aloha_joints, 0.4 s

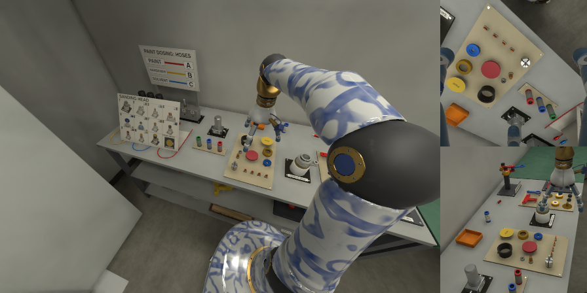R joints 14 9 29 91 -4 81 -74, 459 83 1163, 0 0 -100, 0 100 0, 142, tips 0 -82 147, 71 41 147, -71 41 147. Torso joints 539. Base. Head 9 47. Camera 17 164 1563, 67 10 -73, 15 -99 0
[0.240, 0.158, 0.505, 1.582, -0.076, 1.420, -1.299, 1.00, 0.000, -0.082, 0.147, 0.071, 0.041, 0.147, -0.071, 0.041, 0.147, 0.539, 0.000, 0.000, 0.000, 0.149, 0.821]

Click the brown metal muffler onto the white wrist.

[0.242, 0.154, 0.504, 1.586, -0.074, 1.419, -1.302, 1.00, 0.000, -0.082, 0.147, 0.071, 0.041, 0.147, -0.071, 0.041, 0.147, 0.539, 0.043, 0.070, -0.160, 0.146, 0.820]
